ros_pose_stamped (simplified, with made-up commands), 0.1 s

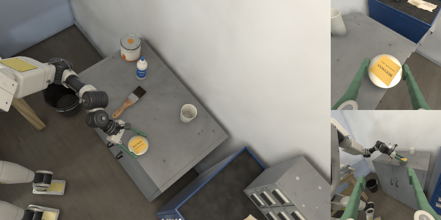R 390 -170 271, 12 96 -24, 99 -14 -4, 124. L 624 259 58, 74 -19 -65, -24 -97 0, 94. Camera 630 -62 1309, 7 38 -92, 99 10 12
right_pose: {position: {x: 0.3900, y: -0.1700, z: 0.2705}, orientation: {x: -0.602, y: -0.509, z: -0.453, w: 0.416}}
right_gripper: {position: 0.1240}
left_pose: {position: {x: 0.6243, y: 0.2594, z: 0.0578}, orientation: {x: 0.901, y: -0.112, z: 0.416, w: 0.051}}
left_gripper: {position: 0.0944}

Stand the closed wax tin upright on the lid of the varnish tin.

right_pose: {position: {x: 0.3899, y: -0.1702, z: 0.2704}, orientation: {x: -0.602, y: -0.509, z: -0.453, w: 0.416}}
left_pose: {position: {x: 0.6184, y: 0.2724, z: 0.0962}, orientation: {x: 0.902, y: -0.104, z: 0.417, w: 0.048}}
left_gripper: {position: 0.0799}
